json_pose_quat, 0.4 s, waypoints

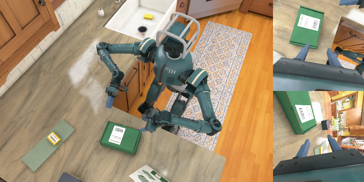R 546 -104 179, 82 37 -43, 39 18 90, 60. L 494 143 176, 24 -51 -83, -91 -42 0, 60. Base. Camera 903 500 1402, -38 -38 -84, -67 74 -2
{"right": {"position": [0.546, -0.104, 0.179], "rotation": [0.292, 0.457, 0.711, 0.448], "gripper": 0.060}, "left": {"position": [0.494, 0.143, 0.176], "rotation": [0.160, 0.806, -0.513, 0.248], "gripper": 0.060}, "base": [0.000, 0.000, 0.000]}

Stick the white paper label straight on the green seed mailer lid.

{"done": true}
